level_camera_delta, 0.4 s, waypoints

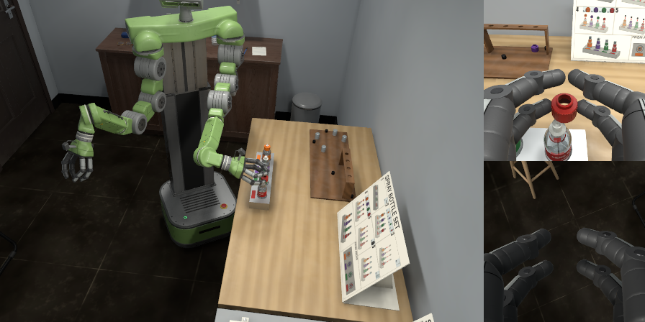R -631 1053 1134, -28 82 -50, -88 -1 48, 25, tips 18 -20 147, 18 20 147, -18 21 147, -18 -21 146. L 113 1082 1194, 96 28 -9, -10 1 -100, 2, tips 18 11 143, 18 -7 142, -18 -20 146, -18 21 146. Base. Camera 1254, 1 65 76, 100 -2 0

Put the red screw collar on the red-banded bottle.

R501500500499500500499t500500500i500500500m500500500r500500500 L500502502500500500501t500499500i500500500m500514495r500486495 B500500500
